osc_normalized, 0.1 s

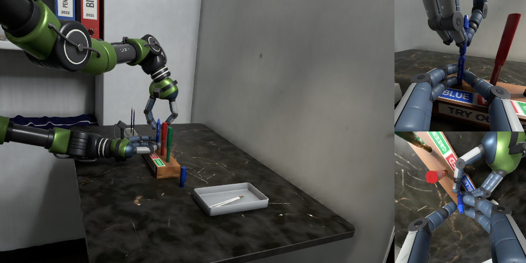R 566 258 878, -6 0 -100, -91 40 6, 11, tips 0 -15 146, 12 13 147, -12 14 147. L 556 251 814, 96 27 1, 27 -96 -1, 4, tips 0 11 145, 12 -10 146, -12 -10 146. Base. Camera 347 -709 1161, 33 90 -29, 94 -31 9

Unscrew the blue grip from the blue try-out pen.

[0.000, 0.000, 0.000, -0.003, 0.000, -0.007, 0.83, 0.000, 0.000, 0.000, 0.000, 0.000, 0.000, 0.000, 0.000, 0.000, 0.000, 0.000, 0.000, 0.000, 0.000, 0.000, 1.00, 0.000, 0.000, 0.000, 0.000, 0.000, 0.000, 0.000, 0.000, 0.000, 0.000, 0.000, 0.000]
